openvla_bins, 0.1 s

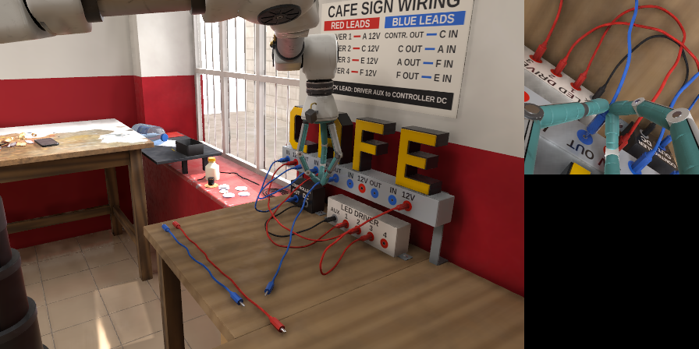R 138 12 965, 5 94 33, -63 -23 74, 0, tips 0 -10 199, 2 2 199, -5 4 198. Base. Camera 433, 0 -95 -30

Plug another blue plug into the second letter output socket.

128 128 128 129 128 127 10 128 128 128 128 128 128 128 128 128 128 128 128
